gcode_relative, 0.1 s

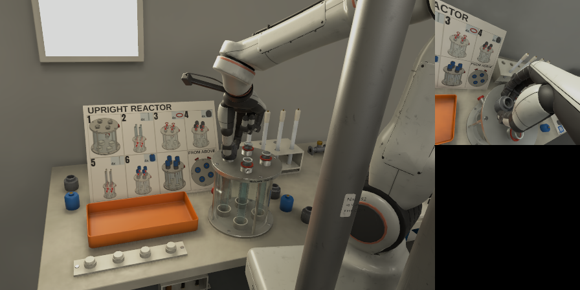R 456 184 230, 0 1 -100, 92 -39 0, 32, tips 21 41 176, 33 95 177, 9 94 178, -15 61 79, -31 59 72. Base. Camera -405 374 642, 89 -16 -42, -15 -99 7

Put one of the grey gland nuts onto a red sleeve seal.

G91 G1 X0.4 Y0.7 Z0.8 A0.1 B-0.1 C-11.5 S17.4
